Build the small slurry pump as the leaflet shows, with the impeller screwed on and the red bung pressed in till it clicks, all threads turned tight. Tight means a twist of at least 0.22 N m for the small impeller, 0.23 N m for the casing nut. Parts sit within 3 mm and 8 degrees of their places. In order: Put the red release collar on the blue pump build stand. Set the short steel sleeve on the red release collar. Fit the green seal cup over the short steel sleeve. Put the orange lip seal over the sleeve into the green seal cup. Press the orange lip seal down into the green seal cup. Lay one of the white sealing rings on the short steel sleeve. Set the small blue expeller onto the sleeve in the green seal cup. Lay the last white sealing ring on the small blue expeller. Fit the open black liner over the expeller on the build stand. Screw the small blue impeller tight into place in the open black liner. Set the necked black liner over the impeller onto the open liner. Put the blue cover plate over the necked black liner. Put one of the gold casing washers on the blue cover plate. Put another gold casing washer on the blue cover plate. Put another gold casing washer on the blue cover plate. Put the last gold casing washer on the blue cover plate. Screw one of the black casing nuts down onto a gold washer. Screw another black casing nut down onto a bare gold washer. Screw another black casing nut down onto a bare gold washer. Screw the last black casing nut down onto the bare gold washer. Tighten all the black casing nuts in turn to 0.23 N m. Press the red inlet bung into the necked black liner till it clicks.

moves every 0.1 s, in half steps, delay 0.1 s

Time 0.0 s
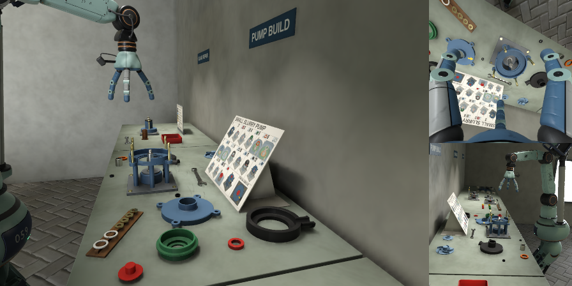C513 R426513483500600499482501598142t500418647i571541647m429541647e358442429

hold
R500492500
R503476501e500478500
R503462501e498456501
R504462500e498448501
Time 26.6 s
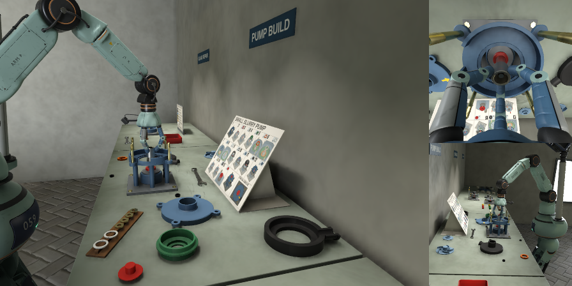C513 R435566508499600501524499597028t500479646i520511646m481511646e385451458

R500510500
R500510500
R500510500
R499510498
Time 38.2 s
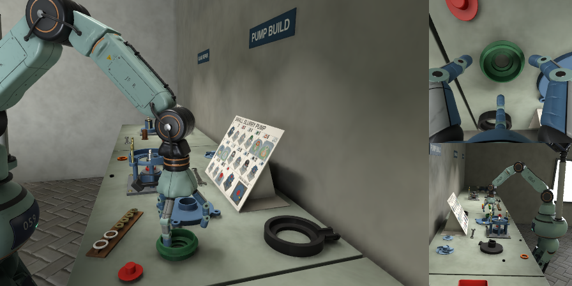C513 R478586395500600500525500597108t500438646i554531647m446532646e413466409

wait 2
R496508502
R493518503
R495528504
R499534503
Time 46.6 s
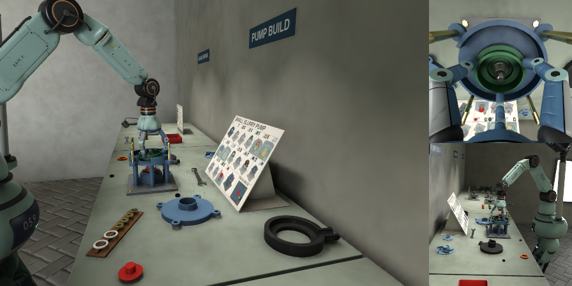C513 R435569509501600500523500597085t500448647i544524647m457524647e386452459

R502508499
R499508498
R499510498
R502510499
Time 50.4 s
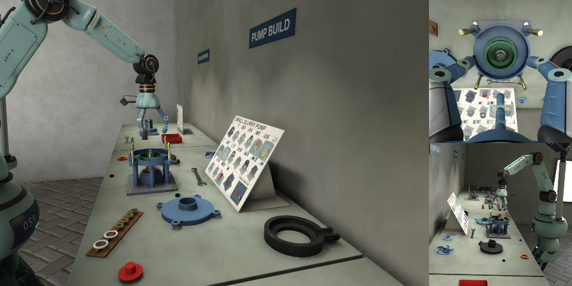C513 R435547508501600500523500597099t500443647i550529647m450529647e379446453

B502507501
B503510501
B504514502
B504517502
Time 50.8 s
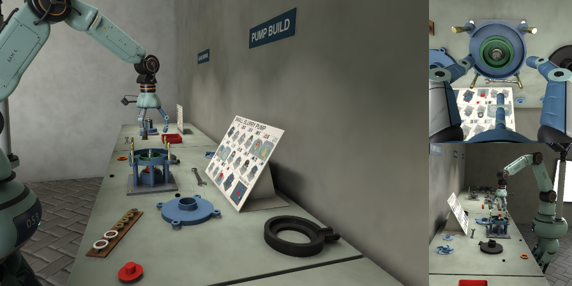C513 R435547513501600500523500597099t500443647i550529647m450529647e379446458

B505519503
B506522503
B507525503
B507527504
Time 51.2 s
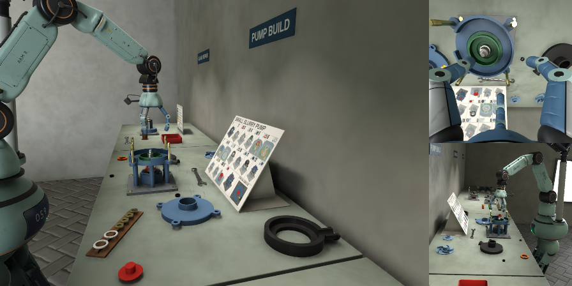C513 R435547524501600500522500598099t500443647i550529647m450529647e380446468

B508530504
B508532504
B509533505
B509534505
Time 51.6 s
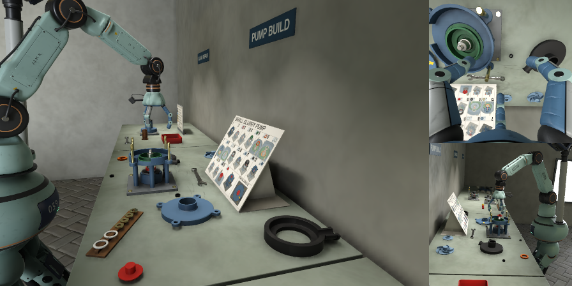C513 R435547539501600500521500598099t500443647i550529647m450529647e380446482

B510536505
B510538505
B510538505
B510539505
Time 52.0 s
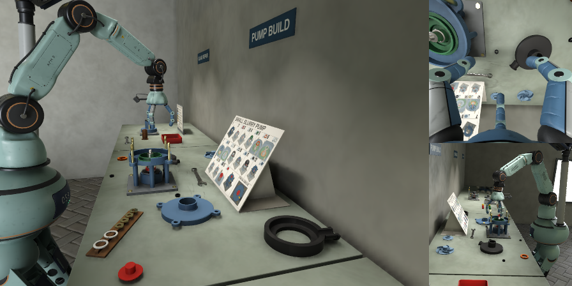C513 R434547558501600500519500598099t500443647i550529647m450529647e381446500

B510539505
B511539506
B511538506
B510537505
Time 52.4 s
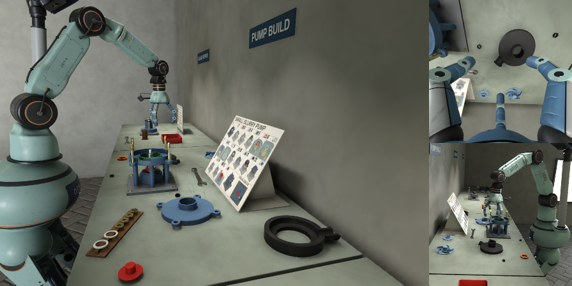C513 R434547575501600500518500598099t500443647i550529647m450529647e381446514

B509537505
B509537505
B510536505
B509533504
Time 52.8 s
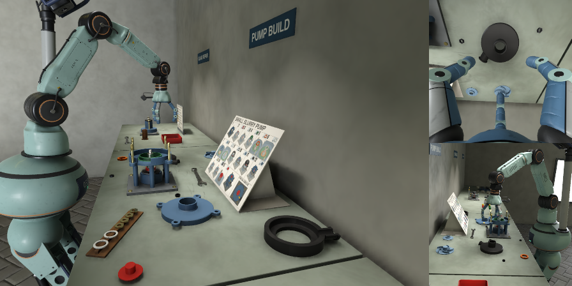C513 R432547595501600500516500599099t500443647i550529647m450529647e381446535

B509532504
B508529504
B507527504
B506525504
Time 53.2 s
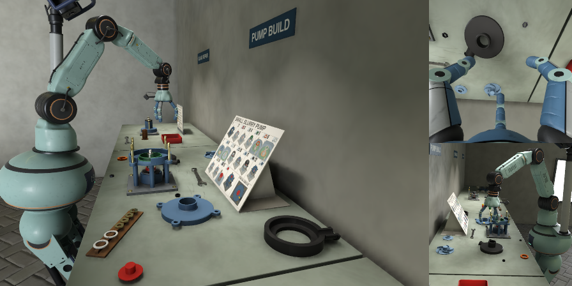C513 R431547610501600500515500599099t500443647i550529647m450529647e380446549

B506523503
B506520503
B505517502
B504514502
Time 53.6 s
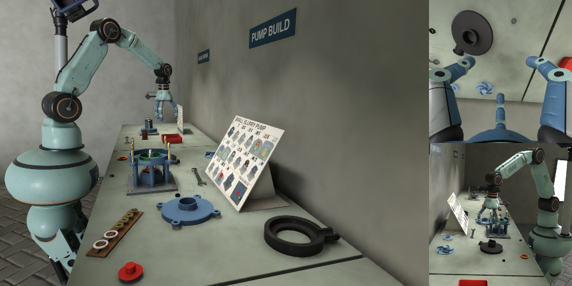C513 R431547620501600500514500599099t500443647i550529647m450529647e380446559

B503511501
B502507501
B501504501
hold
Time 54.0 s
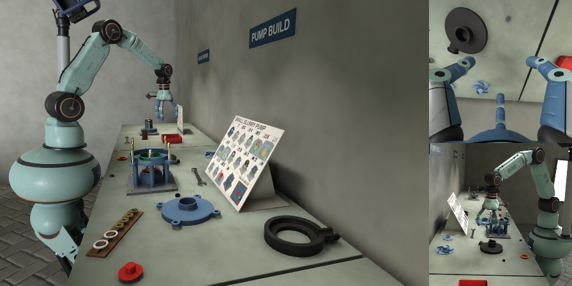C513 R430547624501600500513500599099t500443647i550529647m450529647e380446563

hold
R490506493t500502500i498499500m502499500
R477514489t500511500i490494500m510494500
R460526481t500511500i490494500
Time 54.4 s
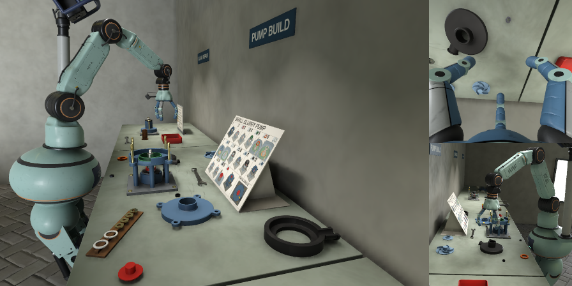C513 R428549622501600500513500599093t500446647i548528647m453527647e379445562

R445536473t500509500i490494500m510494500
R430544464500502500500i496497500m504498500
R421550459t500504500i496497500m504498500
R417554459501502502500t500502500
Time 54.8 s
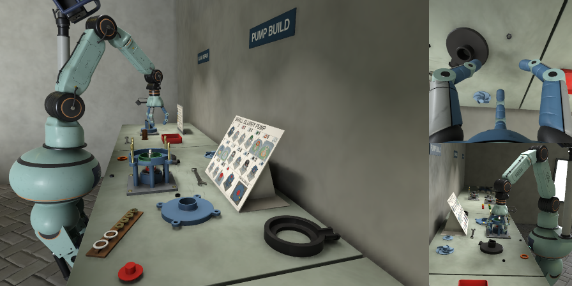C513 R413558615501600500514500599074t500455647i539522647m461522647e373441559

R416554457t500507499i491495498m509495498
R418554457498502501500t500503499i496498499m504498499
R418554457498502501500t500508499i490495498m510494498
R420556460t500499501i503502501m497502501
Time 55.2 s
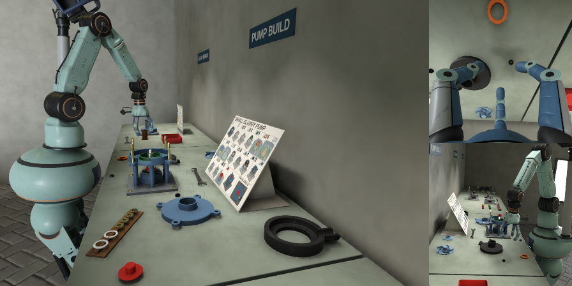C513 R395570606501600500515500599060t500460646i532519646m468519646e369439557

R420560460501502502500t500498501m496502501
R425564462
R436562468
R456558476499502503500
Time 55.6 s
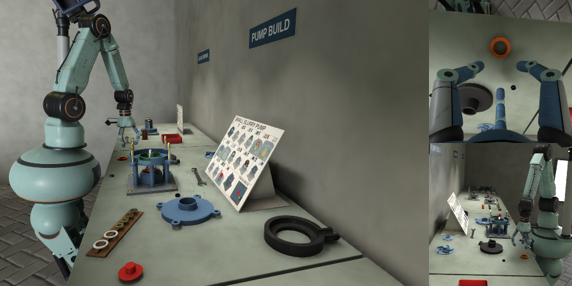C513 R378583598501600500516500599066t500459647i535521647m464521647e367441563

R474548488
R489536494
R496522497
R499510498
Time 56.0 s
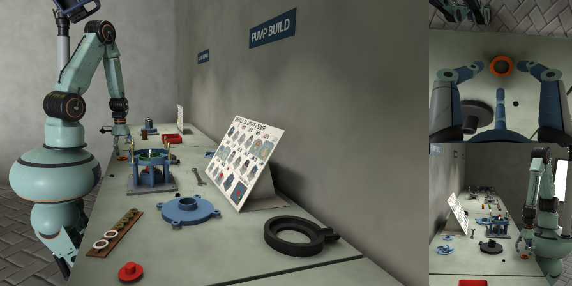C513 R375592596500600500517500599067t500459647i536521647m464521647e369445571

hold
hold
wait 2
R499510503
R498520505
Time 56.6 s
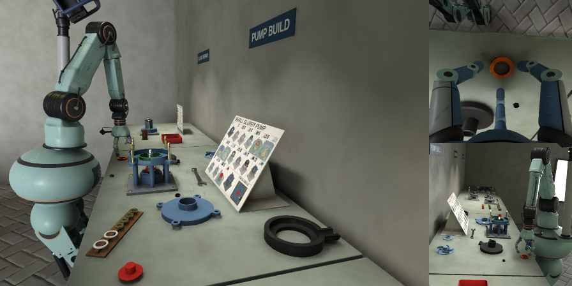C513 R375592596500600500517500599067t500459647i536521647m464521647e370446572

R500528504499500498500
R501532502
R500526500
R500516500
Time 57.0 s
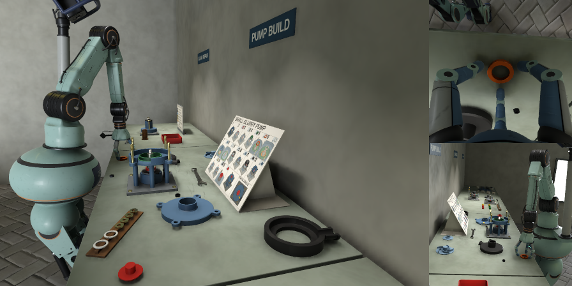C513 R374599597500600499517501599067t500459647i536521647m464521647e372451578

R500508500
Rt500499500
Ri501500501
R501506502500500500500
Rt500504501i497498501m504498501
